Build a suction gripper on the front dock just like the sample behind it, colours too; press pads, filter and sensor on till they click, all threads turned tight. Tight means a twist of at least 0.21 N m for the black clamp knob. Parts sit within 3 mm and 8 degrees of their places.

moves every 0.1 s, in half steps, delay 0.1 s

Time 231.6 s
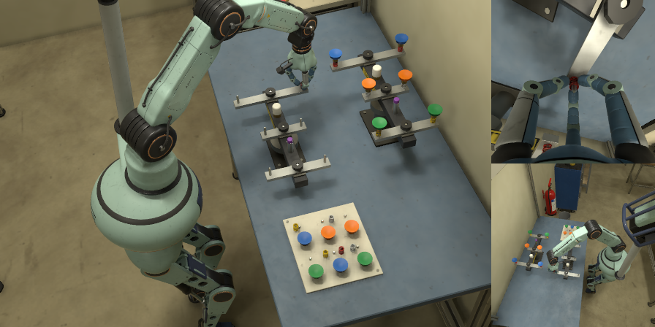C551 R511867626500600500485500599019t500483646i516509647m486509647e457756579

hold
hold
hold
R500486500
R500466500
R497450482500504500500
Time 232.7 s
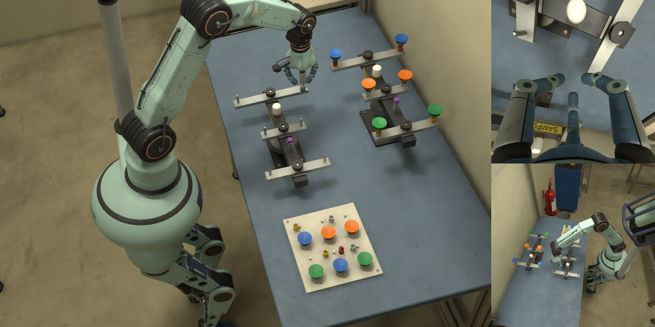C551 R509853610500600501498499600031t500477646i520511647m480512647e450745567

R484498369497526501500
R486500370497524501500
R486500365497524501500
R487500368498526499500
R485500367499526502500
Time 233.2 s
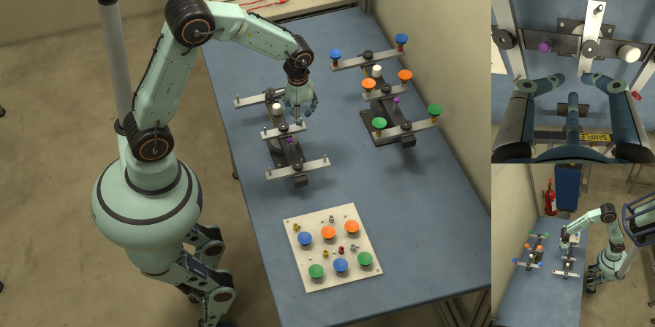C551 R505853573500600501522499598031t500477646i520511647m480512647e442736551

R485502367499526502500
R487508368497524501500
R486512365497524501500
R485518367497526501500
R485524367497526501500
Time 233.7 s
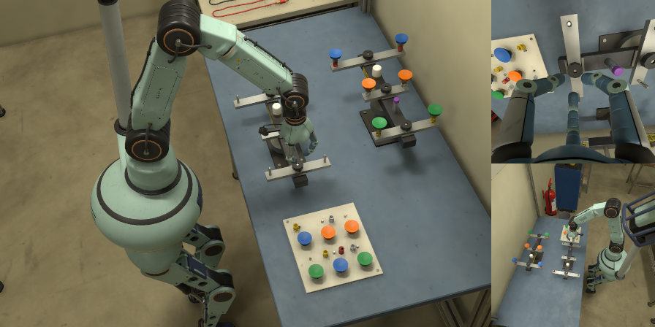C551 R501854538500600501544499590031t500477646i520511647m480512647e438733540

R485538374497526501500
R487556380497526501500
R491570406497522501500
R494578442497518501500
R497568472497514501500
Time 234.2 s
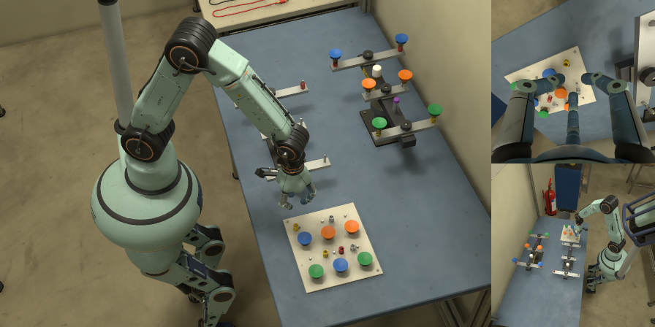C551 R498866506500600501564499577031t500477646i520511647m480512647e447738528

R499546490
R501522498498502499500
R500508500
hold
hold
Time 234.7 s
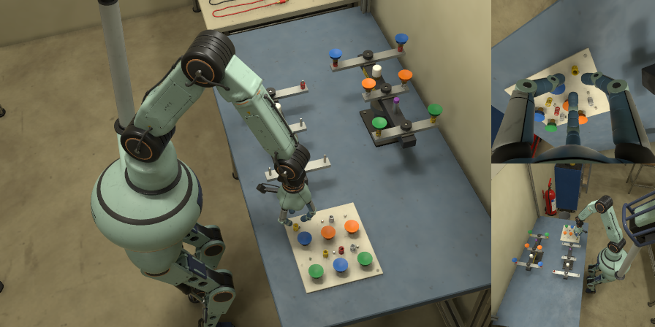C551 R497877503499600500569500572031t500477646i520511647m480512647e454743524

hold
hold
R501512503
R500526504499500497500
R500540504
R501544503
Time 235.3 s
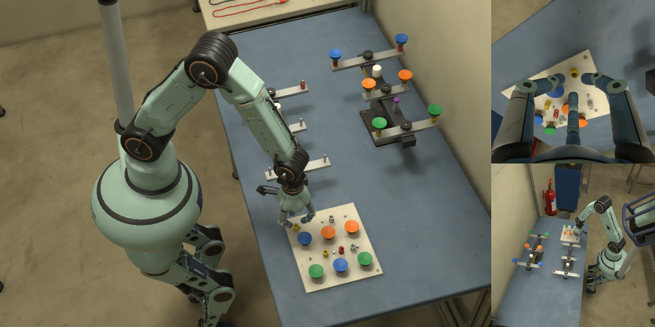C551 R497881503500600500569500572031t500477646i520511647m480512647e456744523

R502540501
R502530501
R499518502
R499510502
R500506500
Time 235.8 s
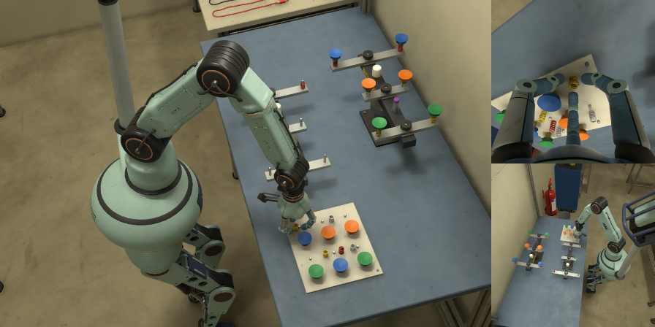C551 R498889504501600500569500572031t500477646i520511647m480512647e462749521

hold
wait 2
Rt500505500i495497500m505497500
hold
Rt500505500i495497500
Rt500505500i495497500m505497500
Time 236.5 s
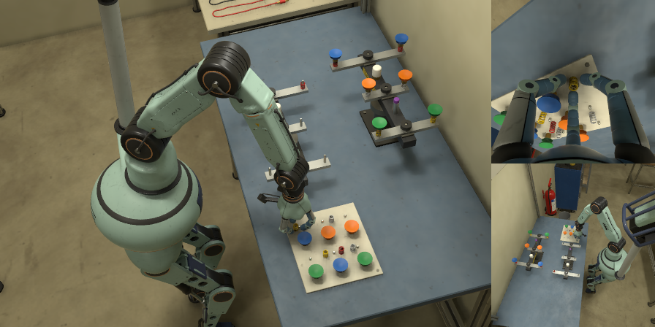C551 R498889503501600500569500572024t500480647i517510647m483510647e462750521

Rt500505500i495497500m505497500
Rt500505500i495497500m505497500
Rt500505500i495497499m505497499
Rt500502499i496498498m504497498
Rt500505497i491495495m508495495
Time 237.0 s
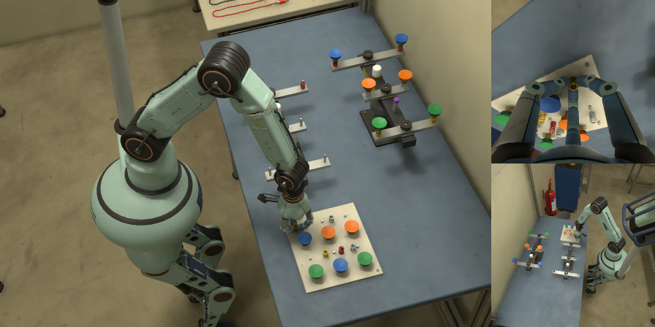C551 R498889503501600500569500572012t500486647i512507648m488507648e462750521

Rt500509495i487493492m513492492
R500490500t500510495i487493492
R500470500m512494493
R502446504500496500500i488493493
R505424508500492500500i489493493
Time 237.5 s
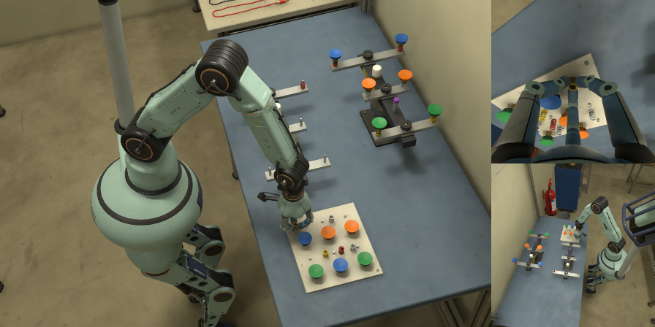C551 R498887503501600500569499572010t500486646i511506646m489506647e460748522

R511408519500490500500
R521400535502488501500
R530404553501486503500
R540418571501486503500
R547438582502488501500
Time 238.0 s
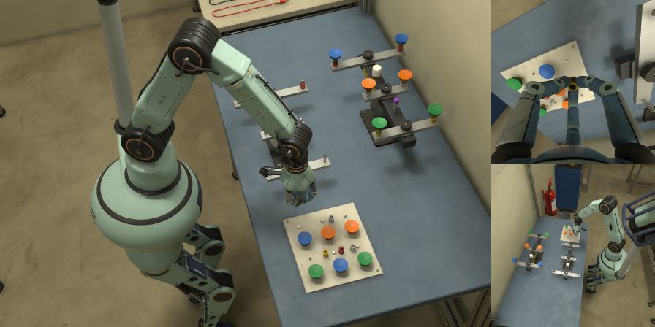C551 R502862511501600500561499579010t500486646i511506646m489507646e446737530

R552456593502488501500
R557470600500486500500
R559484604500486500500
R552500590503488499500
R540518568503490499500
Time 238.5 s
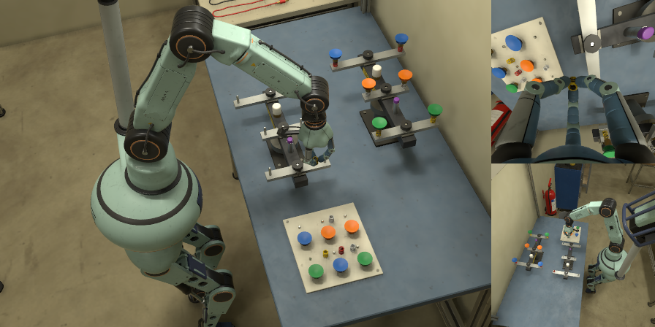C551 R516851536500600499551501586010t500486646i511506646m489507646e447737539

R524526541t500510495m511493494
R510524518503496499500
R502516504
R498508499500500500500
hold
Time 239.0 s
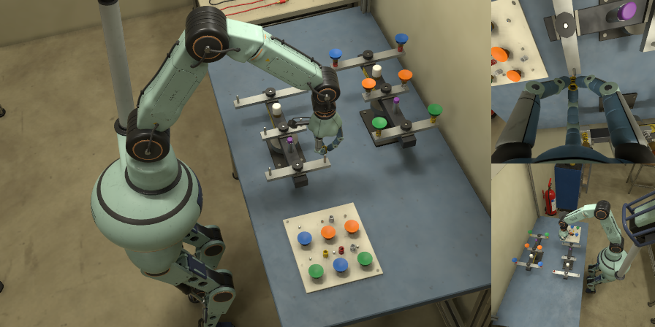C551 R522856547500600501546499589010t500487646i511506646m489506646e453741543

hold
Ri489492494
hold
hold
hold
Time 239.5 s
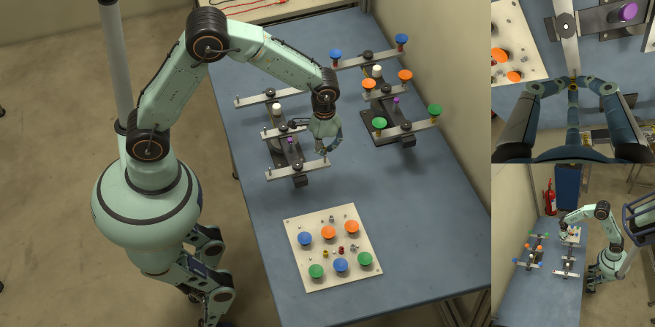C551 R521856546500600500546500589010t500487646i511506647m489506646e453741543

R502502501
R502504504503500499500
R502506504
R502506501
R502508501
R500510500
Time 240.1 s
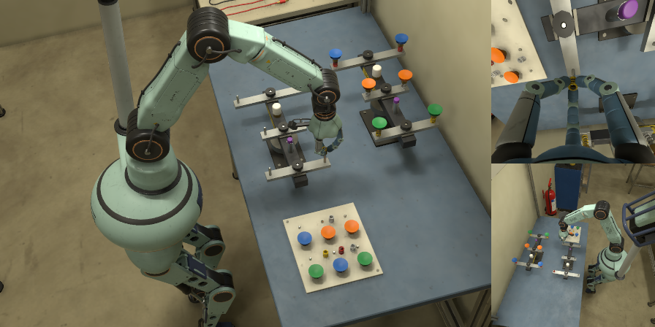C551 R522857547500600501546499589010t500487646i511506647m489506646e454742543

R500510500
R500510500
R500510500
R500510500
R500510500
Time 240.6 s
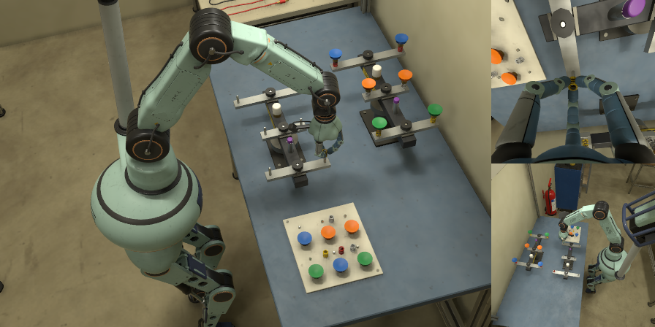C551 R522860547500600501546499589010t500487646i511506647m489506646e455743543

R499510502
R499510502
R500510500
R500510500
R500510500
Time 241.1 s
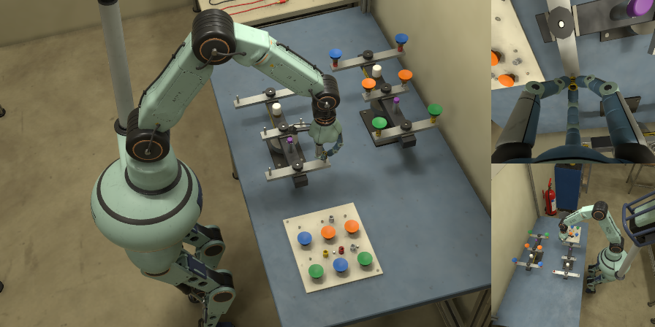C551 R522863547500600501546499589010t500487646i511506647m489506646e457744543

R500510500
R500510500
R500510500
R499510502
R499510502
